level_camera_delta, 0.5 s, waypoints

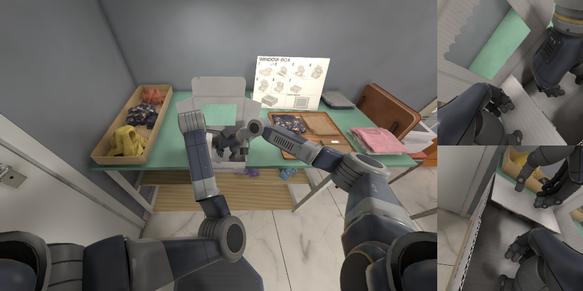R 35 569 434, 0 100 0, -94 0 34, 29, tips 15 25 124, 21 68 125, 4 70 125, -13 72 121, -27 73 110. L -82 483 427, -17 98 -3, -12 -5 -99, 38, tips 15 -23 124, 21 -75 125, 4 -78 125, -12 -77 122, -28 -79 109. Base. Head 0 49. Camera 585, 0 75 66, 100 0 0

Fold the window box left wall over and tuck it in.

R502508498500500499501t500500501i500502500m500500500r500500501l500500500 L492500514495541507506t499505501i500494501m500502501r500501500l500500500 B501500500 E498502
